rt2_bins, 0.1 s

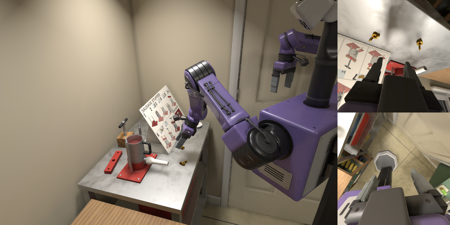R 300 -220 378, 0 0 -100, 0 -100 0, 94. L 561 191 92, 28 41 -87, -83 56 0, 60. Base. Camera -230 682 722, 79 -44 -43, -51 -86 -6

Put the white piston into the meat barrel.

0 128 128 128 128 128 128 0 128 128 128 128 128 128 91 129 128 128
